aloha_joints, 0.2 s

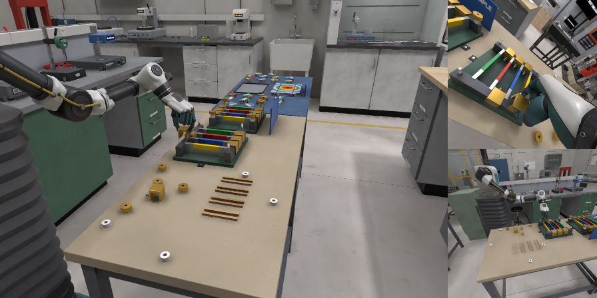R joints 42 -5 52 -40 -85 78, 600 -279 952, 0 0 -100, 27 -96 0, 18, tips 15 24 124, 15 68 125, 6 45 63, -10 43 56, -22 42 51. Torso joints 459. Base. Camera -246 -981 1381, 77 48 -43, 53 -85 -1
[0.727, -0.095, 0.899, -0.704, -1.491, 1.368, 0.19, 0.015, 0.024, 0.124, 0.015, 0.068, 0.125, 0.006, 0.045, 0.063, -0.010, 0.043, 0.056, -0.022, 0.042, 0.051, 0.459, 0.000, 0.000, 0.000]

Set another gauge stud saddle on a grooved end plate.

[0.723, -0.094, 0.889, -0.703, -1.479, 1.374, 0.03, 0.016, 0.038, 0.120, 0.017, 0.054, 0.122, 0.006, 0.044, 0.062, -0.010, 0.044, 0.055, -0.021, 0.042, 0.051, 0.459, 0.000, 0.000, 0.000]
